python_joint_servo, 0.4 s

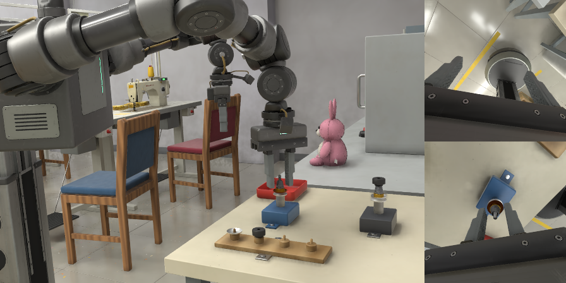R joints 107 17 -119 90 -66 16 -126, 566 -166 87, 0 0 -100, -95 -31 0, 32. L joints 109 40 -100 124 -84 13 173, 445 259 155, 0 0 -100, 0 -100 0, 110. Torso joints 677. Camera 468 -1157 351, -4 98 -17, 100 3 -5
right.servo_j([1.862, 0.293, -2.085, 1.568, -1.146, 0.283, -2.197])
right.gripper.move(0.032)
left.servo_j([1.895, 0.703, -1.743, 2.160, -1.466, 0.227, 3.017])
left.gripper.move(0.110)
torso.move(0.677)

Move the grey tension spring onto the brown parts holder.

right.servo_j([1.858, 0.295, -2.085, 1.572, -1.143, 0.276, -2.195])
right.gripper.move(0.012)
